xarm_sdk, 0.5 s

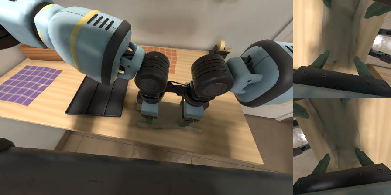R 400 -118 64, 7 -1 -100, 99 -10 7, 79. L 398 4 63, 6 -2 -100, -99 9 -6, 78. Base. Head 5 55. Camera 207 6 431, 57 5 -82, 9 -100 0
right.set_servo_cartesian([399.7, -118.0, 64.2, 176.0, 0.3, 84.5])
right.set_gripper_position(608)
left.set_servo_cartesian([398.3, 3.7, 63.1, -176.4, -0.8, -95.2])
left.set_gripper_position(605)
base.move(0.0, 0.0, 0.0)
head.move(5.0, 55.0)

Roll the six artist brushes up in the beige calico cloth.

right.set_servo_cartesian([440.0, -110.4, 62.5, 179.3, 0.3, 84.6])
right.set_gripper_position(750)
left.set_servo_cartesian([447.2, 2.7, 61.3, -179.6, -0.8, -95.2])
left.set_gripper_position(754)
